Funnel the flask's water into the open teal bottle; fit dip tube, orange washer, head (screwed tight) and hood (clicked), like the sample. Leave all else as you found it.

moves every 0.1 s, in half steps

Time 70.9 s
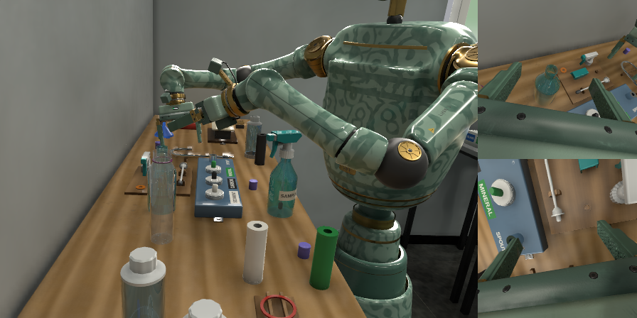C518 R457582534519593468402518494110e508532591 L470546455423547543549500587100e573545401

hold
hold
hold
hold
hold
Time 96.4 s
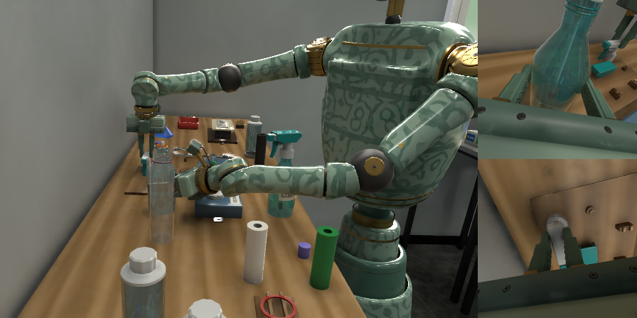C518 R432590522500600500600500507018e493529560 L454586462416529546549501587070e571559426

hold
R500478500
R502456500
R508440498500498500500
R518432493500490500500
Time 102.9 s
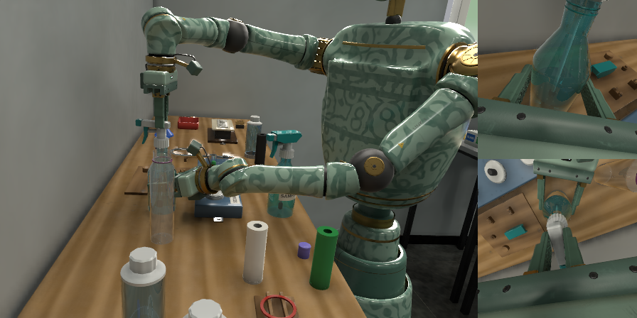C518 R455549460500600500488500401018e494496521 L454586462416529546549501587070e571559426

R500510500500542502500
R500512502500572502500
R500512502502594500500e498518502
R498512502502608500500
R498514500502614502500
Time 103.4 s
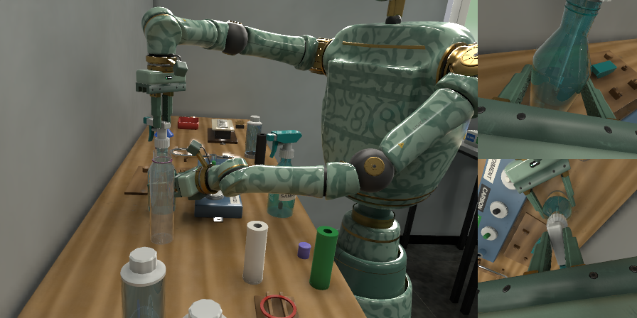C518 R455550460501600500430500429018e494498521 L454586462416529546549501587070e571559426

R500512500502618502500
R500510500500610502500
R500498500500572502500
hold
R502496500
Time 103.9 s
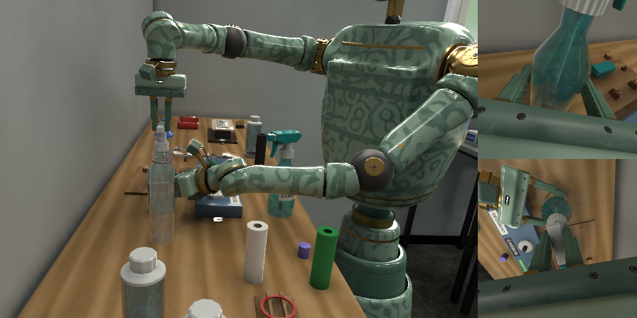C518 R455552460500600500400500495018e493500521 L454586462416529547549500587069e571559425

R502496500500500500500
hold
hold
hold
hold
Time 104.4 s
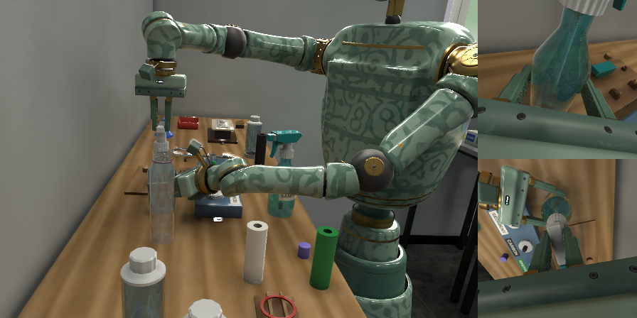C518 R455552460500600500400500495018e493500521 L454586462416529547549500587069e571559425

hold
hold
hold
hold
hold
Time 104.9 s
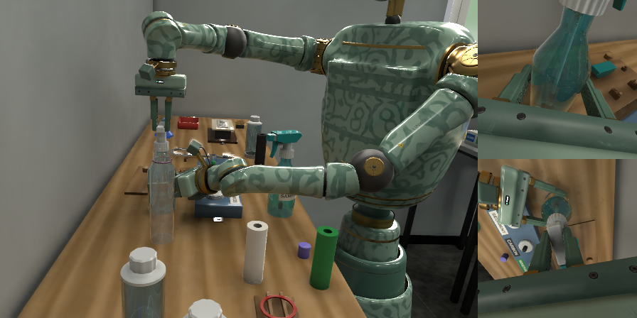C518 R455552460500600500400500495018e493500521 L454586462416529547549500587069e571559425

hold
hold
R502498500500524500500
R502500500500550500500
R502502500500580502500
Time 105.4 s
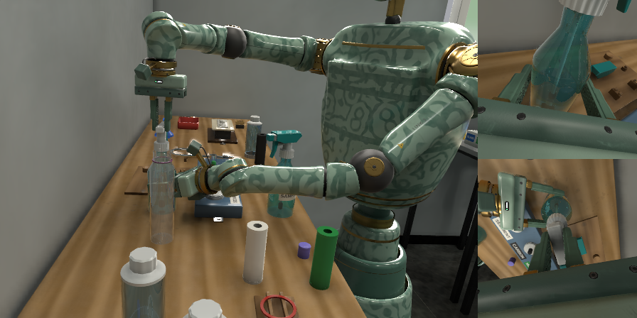C518 R455552460500600500401500511018e493500521 L454586462416528547549500587069e571559425

R502504500500602502500 L500500500500500498500
R500504500500612500500
R500504500500616502500e500520500 L500500500
R500504500498616502500
R498504500498616502500
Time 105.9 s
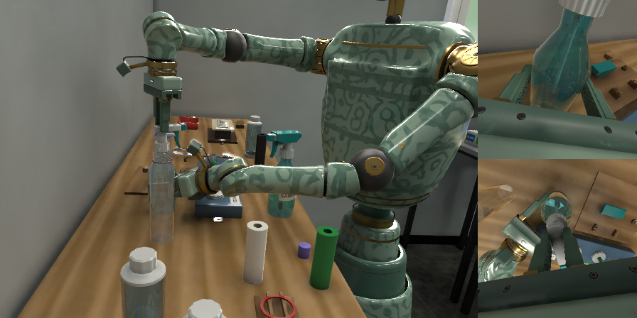C518 R456552460500600501453499589018e493503521 L454586462416529547549501587070e571558426

R498504500498616502500
R498504500498614502500
R498504500498616504500
R498504500500618504500
R498504500500614504500
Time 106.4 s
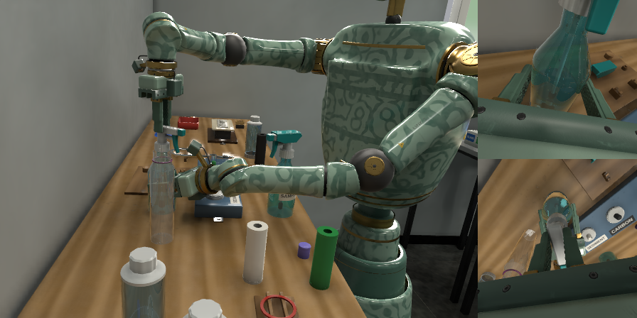C518 R456552460501600501553499585018e494506520 L454586462416529547549501587069e571558426

R498504500500616504500
R498504502500616504500
R496504502500618504500e498504504
R498504502500616504500
R498504502500616504500e498504506
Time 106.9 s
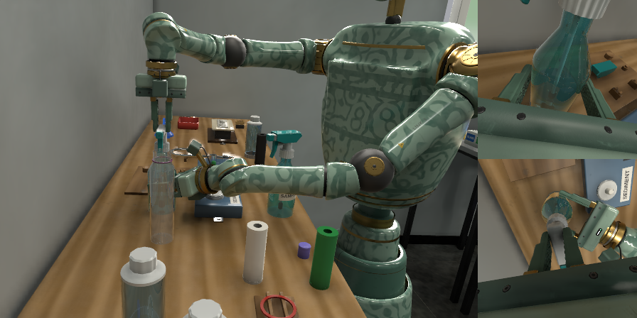C518 R456552460501600500600499497018e493507521 L454586462416529547549501587069e571559425

R498504502500616502500
R498502502500614502500
R498502500502598502500
R498502500502582502500
R498502500500572504500e502522496
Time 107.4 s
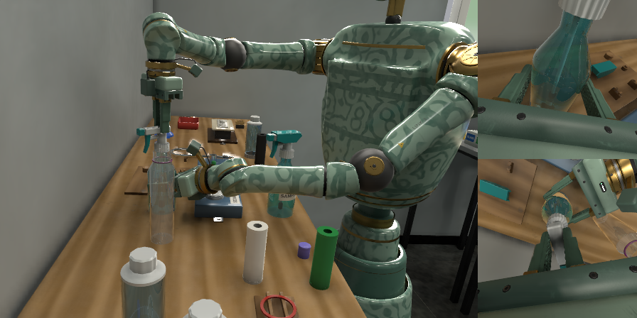C518 R455552460501600500559499419018e494509520 L454586462416529547549500587069e571558426

R498502502500550504500e502528496
R498502502500522502500
hold
hold
hold
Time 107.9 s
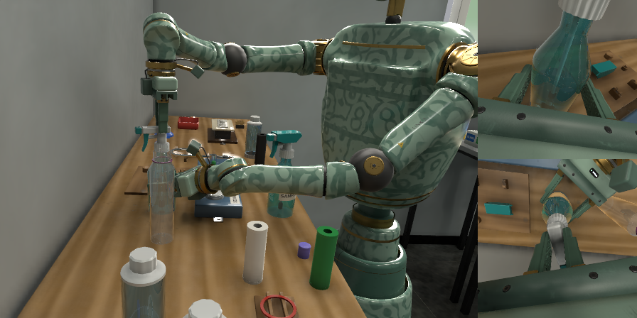C518 R455552460501600500539499408018e494512519 L454586462416529547549500587069e571558426

hold
hold
hold
hold
hold
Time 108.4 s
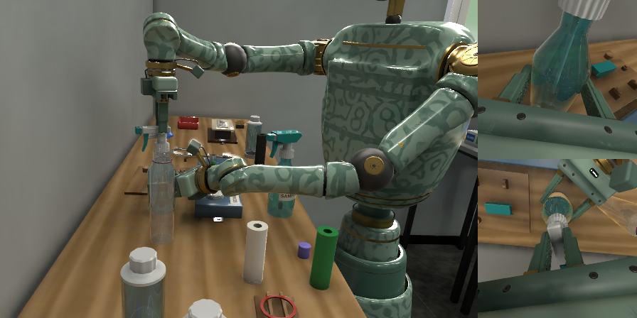C518 R455552460501600500539499408018e494512519 L454586462416529547549500587069e571558426

hold
hold
hold
hold
hold
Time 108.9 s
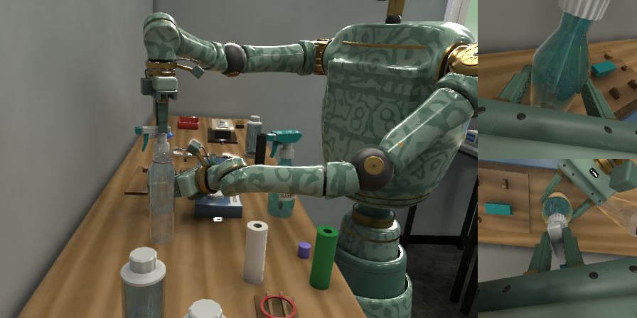C518 R455552460501600500539499408018e494512519 L454586462416529547549500587069e571558426

hold
hold
hold
hold
hold
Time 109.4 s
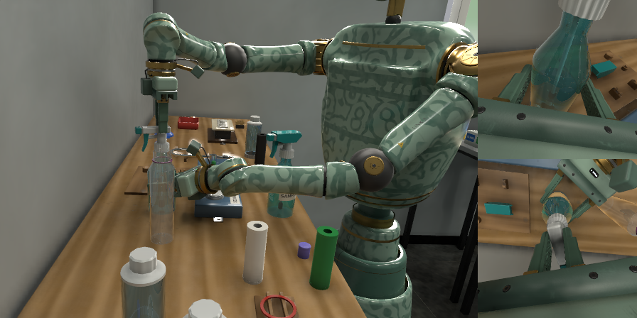C518 R455552460501600500539499408018e494512519 L454586462416529547549500587069e571558426

hold
hold
hold
hold
hold
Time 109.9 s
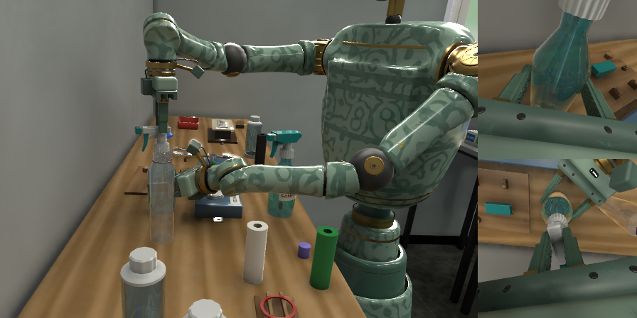C518 R455552460501600500539499408018e494512519 L454586462416529547549500587069e571558426

hold
hold
hold
hold
hold
